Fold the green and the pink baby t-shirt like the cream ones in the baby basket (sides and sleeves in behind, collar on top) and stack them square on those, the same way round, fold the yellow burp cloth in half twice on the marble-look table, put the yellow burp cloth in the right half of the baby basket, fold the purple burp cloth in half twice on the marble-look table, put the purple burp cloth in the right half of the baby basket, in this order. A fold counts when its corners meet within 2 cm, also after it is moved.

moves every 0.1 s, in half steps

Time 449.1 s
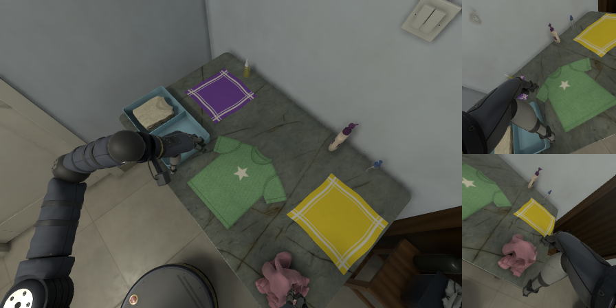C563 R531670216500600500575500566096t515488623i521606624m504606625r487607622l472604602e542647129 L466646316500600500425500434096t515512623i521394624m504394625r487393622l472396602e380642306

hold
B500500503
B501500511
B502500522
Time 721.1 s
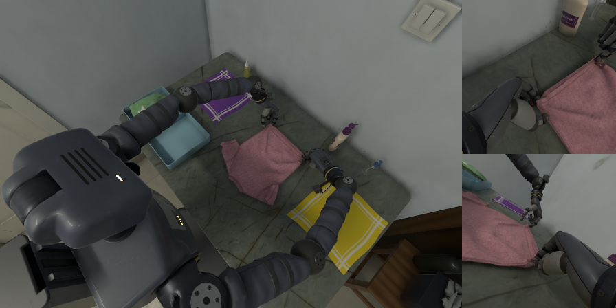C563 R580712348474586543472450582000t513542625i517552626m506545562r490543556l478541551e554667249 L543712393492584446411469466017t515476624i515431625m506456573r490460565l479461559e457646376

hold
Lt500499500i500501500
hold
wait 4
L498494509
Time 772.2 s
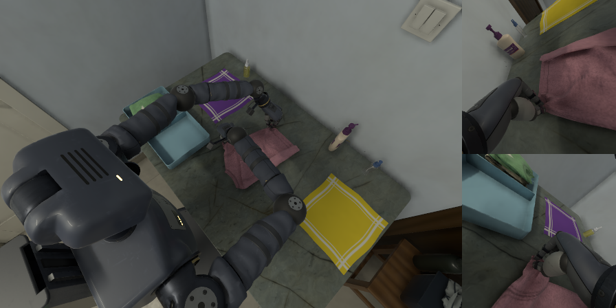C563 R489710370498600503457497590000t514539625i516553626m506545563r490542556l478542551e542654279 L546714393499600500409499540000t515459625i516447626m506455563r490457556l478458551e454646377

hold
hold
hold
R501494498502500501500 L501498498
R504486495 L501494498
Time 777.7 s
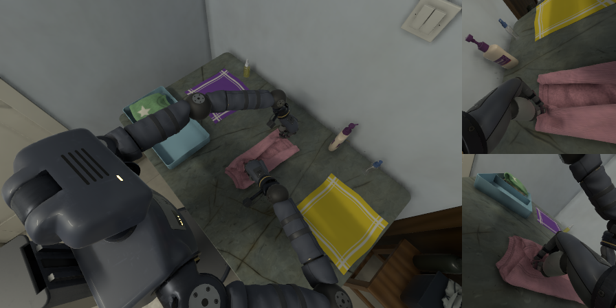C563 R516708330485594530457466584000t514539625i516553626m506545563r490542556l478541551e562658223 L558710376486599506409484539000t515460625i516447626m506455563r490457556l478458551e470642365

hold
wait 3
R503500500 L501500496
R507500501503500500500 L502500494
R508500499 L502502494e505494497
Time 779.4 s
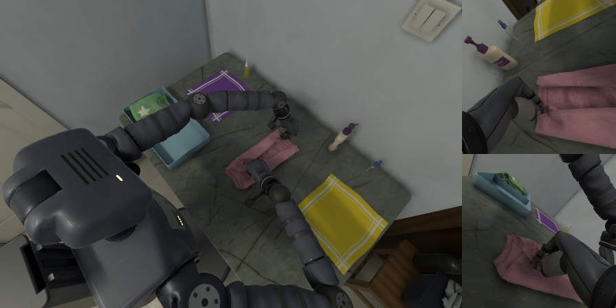C563 R518708330485594531457465583000t515539625i519553626m506545564r490542557l479541551e562657222 L559710374486599506409484539000t515460625i517447626m506456564r490458557l478459551e471641364

Rt500486500i497516500m500500506r500498506l500498505 Lt500515499i498485499m500502508r500502508l500502505
Rt500484500i497517499m500500506r500499503l500499503 Lt500517500i498483499m500501507r500501506
Rt500491501i499510500m500500505r500500502l500500502 Lm500501504r500500504l500500502
Rt500497500i499503500r500500502 Lt500505500i500495500m500500502r500500502
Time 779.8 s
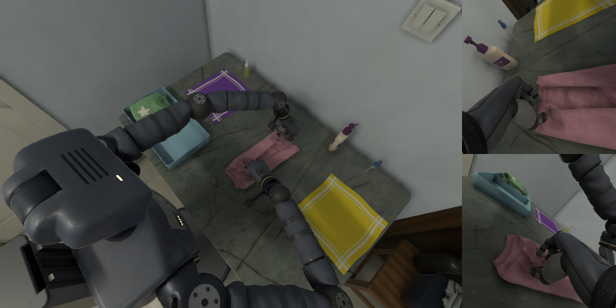C563 R518708330485594531457465583017t515524624i515569625m506544573r490541562l479539557e562657222 L559710374486599506409484539016t515475624i515431625m506457573r490460565l478461557e471641364

Rl500500502 Li500500501m500499502
Ri500499500r500500502l500500502 Lt500499500l501500501
Rr500500502
Ll500500501
hold
Rr500499501
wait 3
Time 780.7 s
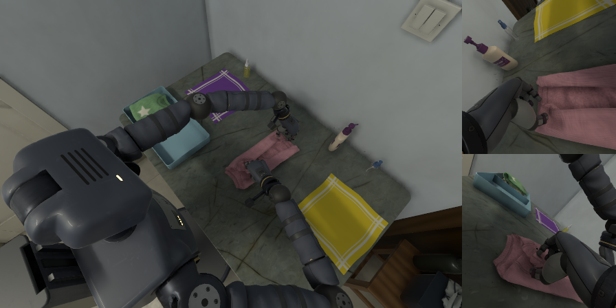C563 R518708330485594531457465583017t515524624i515569625m506543574r490540566l478539559e562657222 L559710374486599506409484539017t515475624i515431626m507457574r490460566l478460559e471641364

R503496497 L501496496498498499500
R505492494499502502500 L504490493497496497500
R509486489499504502500 L506484490497496495500
R512480486500506500500 L506480487498494493500
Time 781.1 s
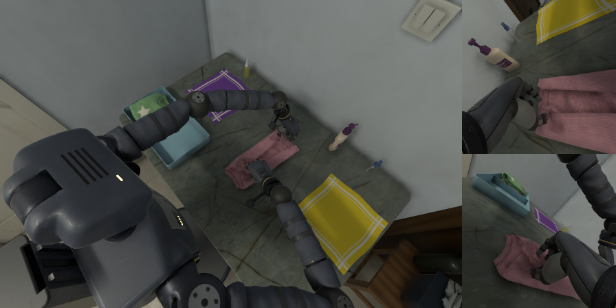C563 R519706329484594531459465584017t515524624i515569625m506543574r490540566l478539559e562656220 L560708373488599504408487537017t515475624i515431626m507457574r490460566l478460559e469640366

R517476486498510499500 L502476491498492493500
R517476486496512499500 L498474496498490493500
R522476487493514499500 L496476499498486493500
R523476488494516498500 L494476498498486493500
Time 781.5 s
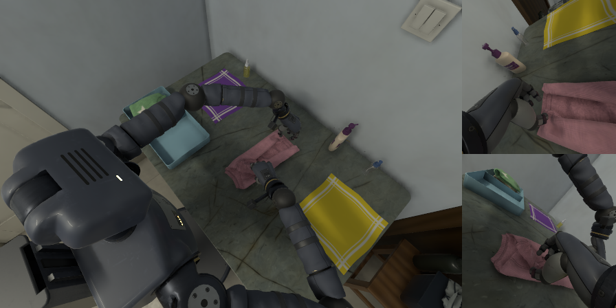C563 R523701326488595529466468589017t515524624i515569625m506543574r490540566l478539559e563653216 L560703371493600502405492529017t515475624i515431626m507457574r490460566l478460559e465636371

R525476489494516498500 L494476498498486493500
R526476491494516498500 L493478499498486493500
R526480493496514499500 L494482500498488493500
R522484495496512499500 L494484500497490495500
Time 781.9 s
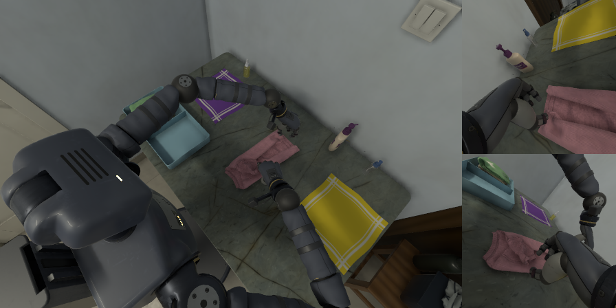C563 R529696323493596527476472593017t515524624i515569625m506543574r490540566l478539559e563651212 L559698371498600501402498520017t515475624i515431626m507457574r490460566l478460559e460631375

R518486497496510499500e500496497 L497490500498492496500e492480506
R513490498498506499500e501490498 L497494500500494497500
R506496500500504500500e503488500 L498496499
Re502496501
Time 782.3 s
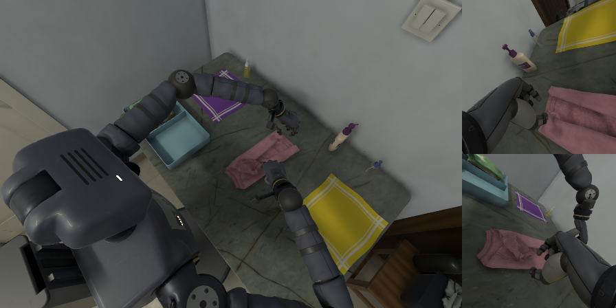C563 R532694323495597526482474595017t515524624i515569625m506543574r490540566l478539559e563649212 L558697371500600500401500515017t515475624i515431626m507457574r490460566l478460559e458628376

R500500500
hold
R502500501 L500498500i500502499
R507498504499502502500t500505499i500495499m500500499r500500499 L497496503497498500500t500496500i500506499m500500499r500500499
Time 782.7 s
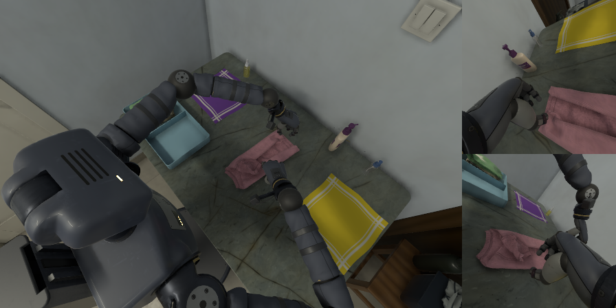C563 R532694323494597525482474595017t515524624i515569625m506543574r490540566l478539559e563649212 L558697371500600499401500515016t515475624i515432625m507457574r490460566l478460559e458628376

R516494506497506503500t500502500i500498500m499500500r500501500 L495494509497494500500t500499500i500501500m499500500r500500501
R527492512496512505500t501506499i501494499m500500499r500500499 L493492515496490499500t500496499i500505499m500500499r500500499
R534490518495516506500t500499500i500501500m500500501r500500501 L490490518493486499500t500501500i500498500m500500501r500500501
R542490522494520508500 L489490522492484501500
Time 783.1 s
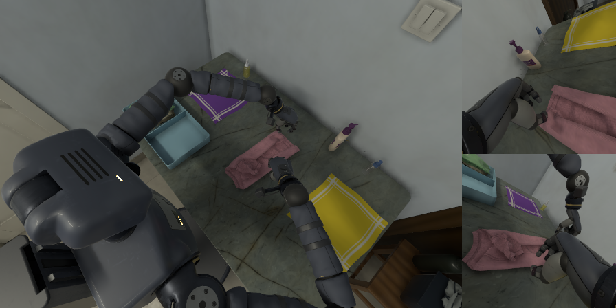C563 R539692326493597523493477597012t515528624i516566625m506543574r490540566l478539559e564648214 L557695374501600495400501506012t515473624i515434625m506457574r490460566l478460559e456627378

R545490525495522509500 L488492524492482501500
R546492526495522509500 L489492522493482499500
R543494526495522509500 L490494521491482498500
R542496528494522508500 L492496519490480499500
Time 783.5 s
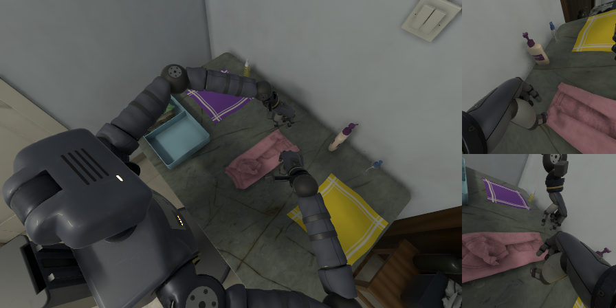C563 R549691332489597520511481598015t515526624i515567625m506543575r490540566l478539559e564648218 L554693379502599488400501492014t515474624i516433625m506457575r490460567l478460559e452626380

R541496529494522508500 L493498518490480499500
R540498531494524510500 L494496516492482501500
R538498529494524510500e501494533 L496498515492482501500
R536498528495522509500e501492533 L498500512491482498500
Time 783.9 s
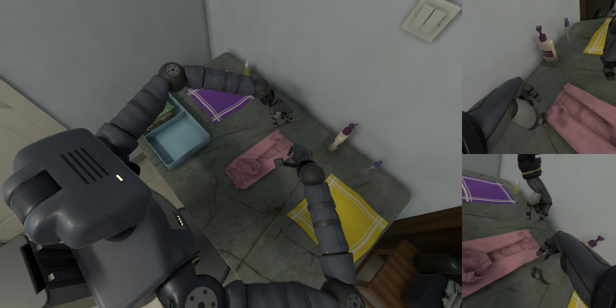C563 R558690338485597517529488595015t515526624i515567625m506543575r490540566l478539559e565648226 L554693382505598482403500477014t515474624i516433625m506457575r490460567l478460559e451625381

R535500530496522507500 L499502507491482498500
R534504531498524509500 L500504506491484498500
R533506533499524510500 L503504505491484498500e501494498
R528514532501524508500 L503510505493484496500
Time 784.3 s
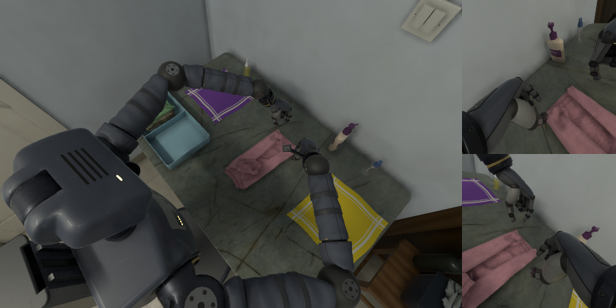C563 R565692346481596519546492588015t515526624i515567625m506543575r490540566l478539559e564648233 L554694383509597476406500465014t515474624i516433625m506457575r490460567l478460559e450624381

R527516533501522508500 L505512504493486496500
R526520535501522508500 L502516504493486496500
R524524536501524508500 L502520504493484496500
R520528538502524510500 L502524504493484496500
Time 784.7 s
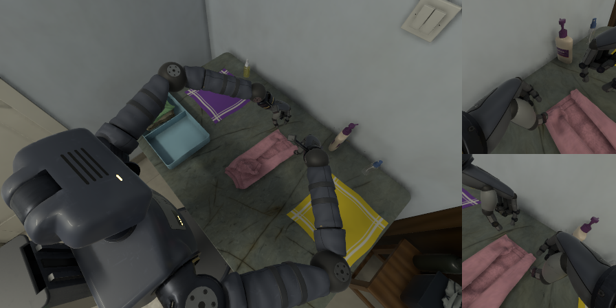C563 R570697354478595523562496579015t515526624i515567625m506543575r490540566l478539559e562651241 L555698384515595472411501454014t515474624i516433625m506457575r490460567l478460559e451625381

R519528537502524510500 L503524503493486496500
R516528534501522508500 L503522505494488498500
R511526530500518506500 L502520504494488498500
R509520523500512503500 L500516503496490499500e510498495
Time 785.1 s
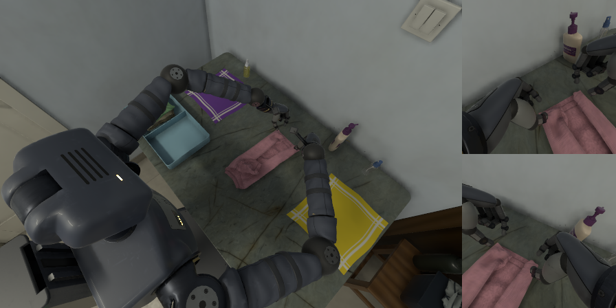C563 R573703361475593527573499568015t515526624i515567625m506543575r490540566l478539559e559655250 L556703385520593469416500446014t515474624i516433625m506457575r490460567l478460559e452627381

R506514515500508503500e493500518 L502512501497494497500
R503506505500506503500
R502500501
hold
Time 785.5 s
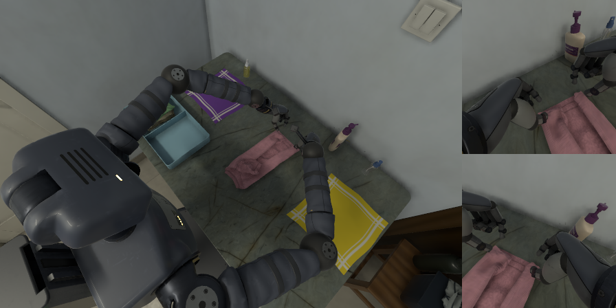C563 R574704363475593528575501566015t515526624i515567625m506543575r490540566l478539559e558655252 L556704385521593468417500444014t515474624i516433625m506457575r490460567l478460559e452627380

hold
R500504500 L500504500
R500508500 L500508500500500503500
R499514502499500502500 L500514497
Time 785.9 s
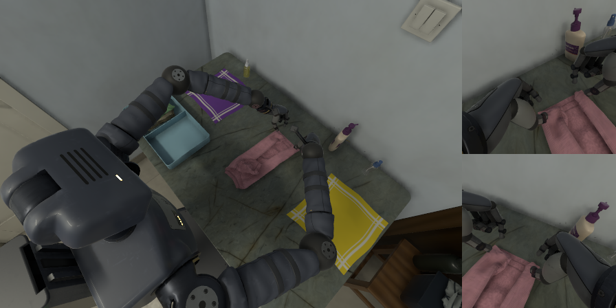C563 R574705363475593528575501566015t515526624i515567625m506543575r490540566l478539559e558655253 L556705385520593469417499444014t515474624i516433625m506457575r490460567l478460559e453627380

R496518502 L501520496499498502500
R496522502499500502500 L500524497497498503500
R499526502497500503500 L500526497497500503500
R499524502497500503500 L500524497497500503500
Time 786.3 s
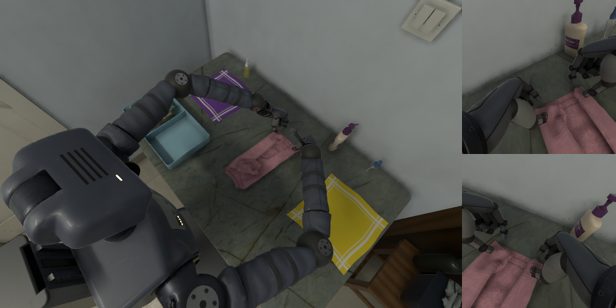C563 R573710363473593526575503566015t515526624i515567625m506543575r490540566l478539559e557657254 L556710384518593467417496444014t515474624i516433625m506457575r490460567l478460559e454631379

R499520502 L500522497
R499514502499500502500 L501514498500500503500
R497510500 L500510497
hold
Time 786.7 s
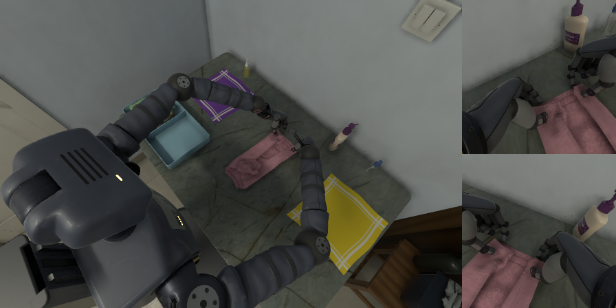C563 R573713363472593525575504566015t515526624i515567625m506543575r490540566l478539559e556659255 L556713384517593467417495444014t515474624i516433625m506457575r490460567l478460559e455634378

R500502500 L500502500
hold
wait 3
R500500500 L500500500
R500502500 L501504498
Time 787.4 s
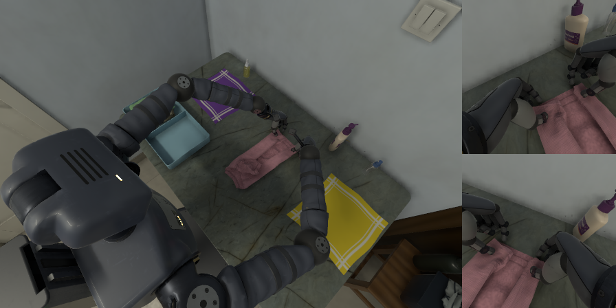C563 R573714363472593525575504566015t515526624i515567625m506543575r490540566l478539559e556659255 L556714384517593467417495444014t515474624i516433625m506457575r490460567l478460559e455634378

R497504500 L500508497
R497504500 L500508497
R499502502 L500508497
R499502502 L501508496
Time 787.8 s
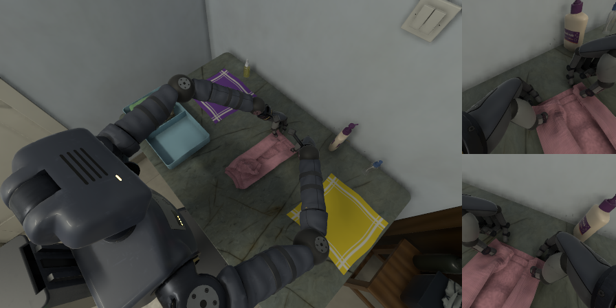C563 R573714364472593525575504566015t515526624i515567625m506543575r490540566l478539559e555659255 L556715383517593467417495444014t515474624i516433625m506457575r490460567l478460559e456635378

R499504502 L501510496
L501512498
Rt500500501 Li499500501
Lt499500501i499499501
hold
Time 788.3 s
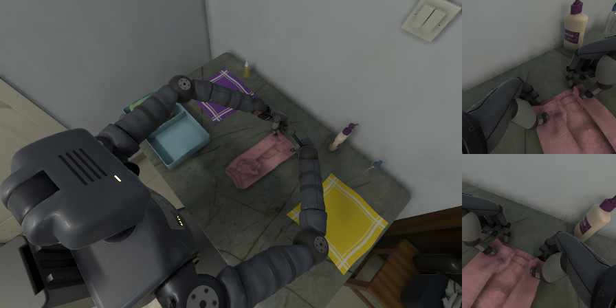C563 R572714364472593526575504566014t515526625i515567625m506543575r490540566l478539559e555659256 L557715383518593467417496444014t515474625i515434625m506457575r490460567l478460559e456635378

Li499498500
Li499497500
R502504501t500499500
hold
R499506502 L498512499t498500500
L498510499
R500506503 Lt498500499
Rt500499500 Li500498500
Li500498501
hold
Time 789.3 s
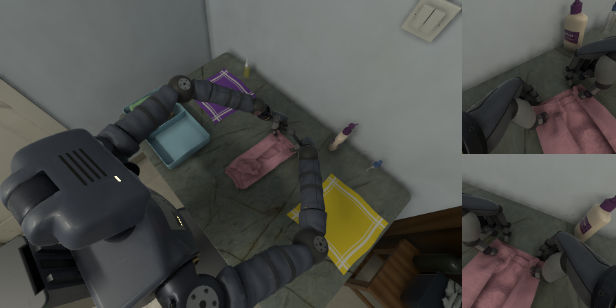C563 R572715364472593526575504566015t515526624i515567625m506543575r490540566l478539559e555659256 L557715383517593467417495444014t515474624i515433625m506457575r490460567l478460559e456635378

Lt498501500
Li499497500
hold
R500506500t500505500i500497500 L498512499t500496500i500505500
R498506499 L497512497i500504500
R497506497i500497500 L495512496i500505500
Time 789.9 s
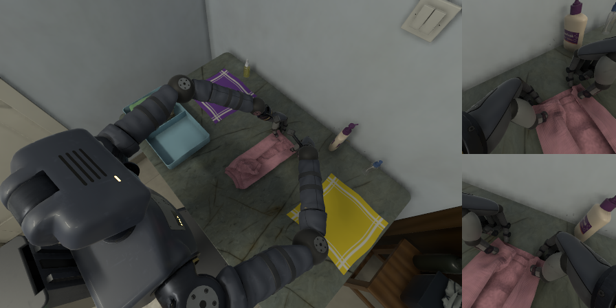C563 R572715363472593526575504566010t516529624i516565625m506543575r490540566l478539559e555660256 L556715383518593467417496444010t515471624i515435626m506457575r490460567l478460559e456635378

R497506497t499505500i500497500 L493512496t500496500i501506500
R498506496i500497500 L493510496
Rt499504500i500497500 Lt500497501i501506500
R498508499t499505500i500496500 L495510496t499498501i500506500
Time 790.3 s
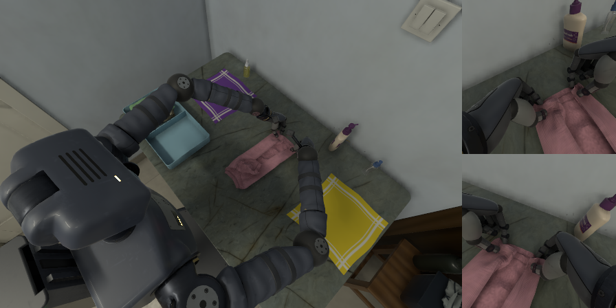C563 R571715363472593526575504566004t516533625i516562625m506543575r490540566l478539559e555660255 L555715382517593467418496444003t516467624i516441626m506457575r490460567l478460559e456634378

R497508497t499505500 L494510495t499497501i500506500
R498508496t499505500i500496501 L495510496t499496500i501507500
R498510496t499505499i501496500 L495510496t499495500i501507499
Rt499506500i501494500 L495510496t499495500i501508498
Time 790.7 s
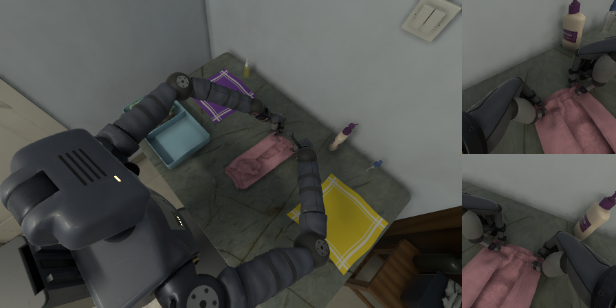C563 R571715362472593526575504566000t517539625i516558626m506543575r490540566l478539559e556660254 L554715382517593467417495444000t516463625i516446626m506457575r490460567l478460559e455633379

R497510497i501493500 L495510496t499495500i501503499
Rt498505500i500494500 Lt499496498i501507498m500500499r500500499
Rt498506499i501492498 Lt500488496i503515495m500500497r500500497l501500499
R501510498i500495498 L498512499t501482493i504522491l501500497
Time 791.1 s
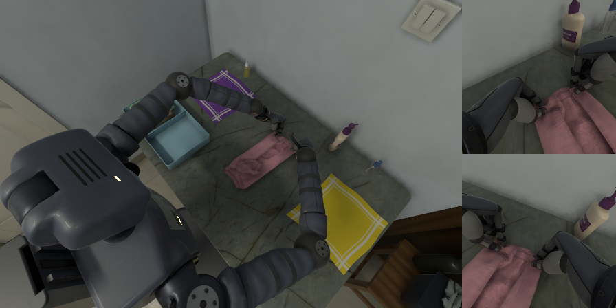C563 R570715362472593526575504566000t517540626i516555626m506543575r490540566l478539559e556660253 L554715381517593467418495444000t517462625i518447626m506456573r490460565l479460559e455632379

Rt499510496i502488496m500500499r500500499 Lt501479492i504523490m500500497r500500497
Rt500517493i503481493m500500497r500500497l501500498 Lm500500497r500500497
Rt500522491i504477491 Lm500500497r500500497l501500498
Ri504478491m500500497r500500497l501501497 Lm500500497r500500497l501500498
